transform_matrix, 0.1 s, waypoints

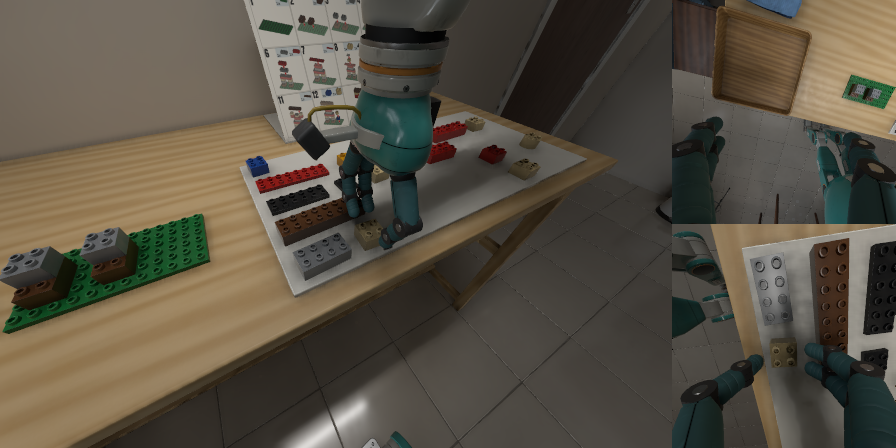R 294 -211 804, 1 -1 -100, 96 -27 1, 45, tips 0 -31 146, 12 30 147, -12 31 147. L 441 400 1124, 0 0 -100, 0 -100 0, 126, tips 0 75 145, 12 -74 147, -12 -74 147. Base. Head -39 46. Camera 169 -51 1000, 54 -44 -72, -63 -78 0
right matrix: 0.266 0.964 0.006 0.294 0.964 -0.266 -0.009 -0.211 -0.008 0.008 -1.000 0.804; gripper: 0.045; thumb: 0.000 -0.031 0.146; index: 0.012 0.030 0.147; middle: -0.012 0.031 0.147
left matrix: 1.000 0.001 0.004 0.441 0.001 -1.000 -0.001 0.400 0.004 0.001 -1.000 1.124; gripper: 0.126; thumb: 0.000 0.075 0.145; index: 0.012 -0.074 0.147; middle: -0.012 -0.074 0.147
base: 0.000 0.000 0.000
head: -0.679 0.798

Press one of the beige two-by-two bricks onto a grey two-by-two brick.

right matrix: 0.266 0.964 0.008 0.294 0.964 -0.266 -0.009 -0.211 -0.007 0.010 -1.000 0.790; gripper: 0.030; thumb: 0.000 -0.023 0.146; index: 0.012 0.023 0.147; middle: -0.012 0.022 0.147
left matrix: 1.000 0.000 0.017 0.441 0.000 -1.000 -0.001 0.400 0.017 0.001 -1.000 1.125
head: -0.677 0.798
